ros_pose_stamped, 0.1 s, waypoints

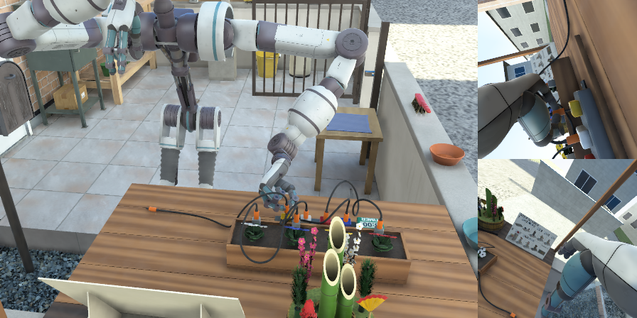R 598 69 566, 1 0 -100, 100 0 1, 119, tips 21 -14 152, 30 130 154, 6 130 155. L 578 522 103, 72 60 -34, -66 75 -7, 1, tips 24 -41 133, 27 -69 136, 9 -56 78. Camera 1709 598 926, -85 -17 -50, -19 98 -2
right_pose: {position: {x: 0.5978, y: 0.0691, z: 0.5658}, orientation: {x: 0.707, y: 0.708, z: 0.001, w: 0.003}}
right_gripper: {position: 0.1190}
right_thumb: {thumb_x: 0.0213, thumb_y: -0.0136, thumb_z: 0.1519}
right_index: {index_x: 0.0300, index_y: 0.1296, index_z: 0.1536}
right_middle: {middle_x: 0.0057, middle_y: 0.1303, middle_z: 0.1545}
left_pose: {position: {x: 0.5784, y: 0.5223, z: 0.1028}, orientation: {x: -0.308, y: 0.759, z: 0.176, w: 0.546}}
left_gripper: {position: 0.0009}
left_thumb: {thumb_x: 0.0243, thumb_y: -0.0410, thumb_z: 0.1330}
left_index: {index_x: 0.0272, index_y: -0.0688, index_z: 0.1357}
left_middle: {middle_x: 0.0089, middle_y: -0.0559, middle_z: 0.0780}

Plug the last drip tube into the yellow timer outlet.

right_pose: {position: {x: 0.5981, y: 0.0688, z: 0.5669}, orientation: {x: 0.707, y: 0.707, z: 0.000, w: 0.000}}
left_pose: {position: {x: 0.5802, y: 0.5225, z: 0.1010}, orientation: {x: -0.313, y: 0.760, z: 0.170, w: 0.544}}
left_gripper: {position: 0.0003}
left_thumb: {thumb_x: 0.0263, thumb_y: -0.0470, thumb_z: 0.1310}
left_index: {index_x: 0.0282, index_y: -0.0638, index_z: 0.1337}
left_middle: {middle_x: 0.0089, middle_y: -0.0559, middle_z: 0.0779}
